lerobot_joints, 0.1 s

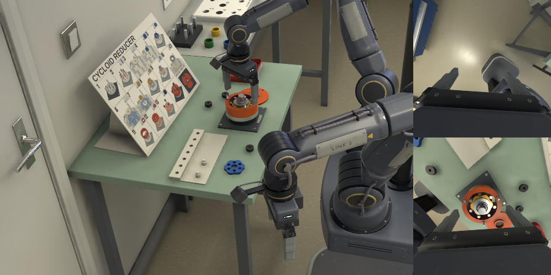R joints 6 26 20 94 -31 69 -33, 471 -192 100, 0 0 -100, 86 -51 1, 110. L joints 7 -21 -27 104 -26 84 -4, 202 461 200, 0 0 -100, 47 -88 0, 110. Torso joints 405. Base. Camera -10 1367 1186, 29 -74 -61, -95 -30 -9
{"right_j1.pos": 5.6, "right_j2.pos": 26.0, "right_j3.pos": 20.0, "right_j4.pos": 94.4, "right_j5.pos": -30.8, "right_j6.pos": 68.7, "right_j7.pos": -32.9, "right_grip.pos": 100, "left_j1.pos": 6.5, "left_j2.pos": -21.4, "left_j3.pos": -26.5, "left_j4.pos": 104.5, "left_j5.pos": -26.1, "left_j6.pos": 83.9, "left_j7.pos": -3.8, "left_grip.pos": 100, "t1.pos": 404.8, "forward.pos": 0.0, "left.pos": 0.0, "turn_left.pos": 0.0}

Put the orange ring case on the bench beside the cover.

{"right_j1.pos": 5.8, "right_j2.pos": 26.3, "right_j3.pos": 19.9, "right_j4.pos": 95.0, "right_j5.pos": -30.9, "right_j6.pos": 67.6, "right_j7.pos": -32.7, "right_grip.pos": 100, "left_j1.pos": 6.5, "left_j2.pos": -21.4, "left_j3.pos": -26.6, "left_j4.pos": 104.5, "left_j5.pos": -26.1, "left_j6.pos": 83.9, "left_j7.pos": -3.9, "left_grip.pos": 100, "t1.pos": 404.8, "forward.pos": 0.1, "left.pos": 0.0, "turn_left.pos": 0.0}
